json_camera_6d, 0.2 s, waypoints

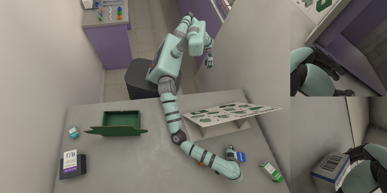R 527 362 795, 65 46 61, 11 -84 53, 73, tips 13 -4 105, 18 81 105, 3 83 106. L 563 -278 1195, 9 65 75, -22 -72 65, 28, tips 13 -19 104, 18 -59 105, 3 -60 105. Base. Camera 1713, -4 -43 -90
{"right": {"position": [0.527, 0.362, 0.795], "rotation": [-0.754, 0.278, 0.595, 0.106, -0.843, 0.528], "gripper": 0.073, "thumb": [0.013, -0.004, 0.105], "index": [0.018, 0.081, 0.105], "middle": [0.003, 0.083, 0.106]}, "left": {"position": [0.563, -0.278, 1.195], "rotation": [-0.970, 0.230, -0.078, -0.224, -0.725, 0.651], "gripper": 0.028, "thumb": [0.013, -0.019, 0.104], "index": [0.018, -0.059, 0.105], "middle": [0.003, -0.060, 0.105]}, "base": [0.000, 0.000, 0.000]}

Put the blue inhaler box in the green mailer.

{"right": {"position": [0.527, 0.362, 0.796], "rotation": [-0.755, 0.277, 0.595, 0.106, -0.843, 0.528], "gripper": 0.064, "thumb": [0.013, 0.001, 0.105], "index": [0.018, 0.075, 0.105], "middle": [0.003, 0.079, 0.105]}, "left": {"position": [0.563, -0.278, 1.196], "rotation": [-0.970, 0.230, -0.078, -0.225, -0.725, 0.651], "gripper": 0.028, "thumb": [0.013, -0.019, 0.104], "index": [0.017, -0.059, 0.105], "middle": [0.003, -0.060, 0.105]}, "base": [0.000, 0.000, 0.000]}
